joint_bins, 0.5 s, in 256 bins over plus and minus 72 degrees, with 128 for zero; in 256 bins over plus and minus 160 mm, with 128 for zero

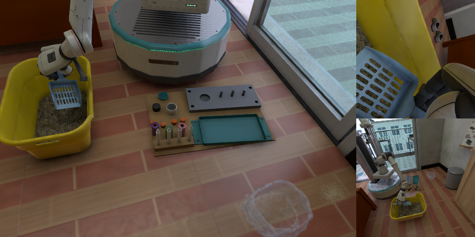R joints 29 59 96 118 -56 -69, 457 -420 179, -52 -16 -84, 33 -95 -2, 2, tips 22 59 174, 31 83 180, 6 82 179, -15 57 153, -31 63 143. Torso joints 24. Base. Camera 1213 119 895, -62 -2 -78, -9 100 4

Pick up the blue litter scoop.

128 128 128 128 128 128 1 128 128 128 128 128 128 128 128 128 128 128 128 128 128 128 128 128 128 128
